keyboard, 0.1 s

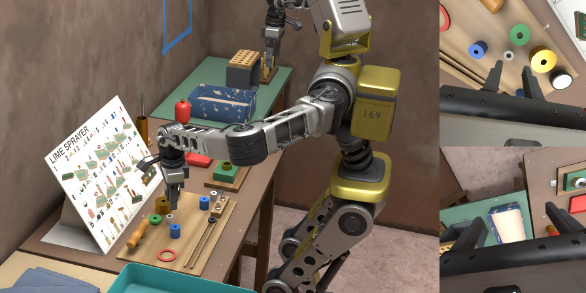R 214 740 2066, 0 100 0, -30 0 -95, 110. L -99 944 1442, 0 100 1, -25 -1 97, 35. Base. Camera 1021, 2 47 88, 100 -4 0

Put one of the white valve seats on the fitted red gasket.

L> a1 f1 s2
